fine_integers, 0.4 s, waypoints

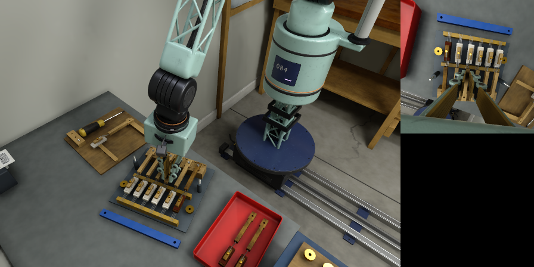R 880 9 69, 4 -10 -99, 32 -94 10, 10. Base. Camera 1207 422 785, -53 -46 -72, -66 75 1
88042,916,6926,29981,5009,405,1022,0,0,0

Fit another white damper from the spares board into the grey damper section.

87955,1190,6793,29988,5007,488,0,4,-2,-4
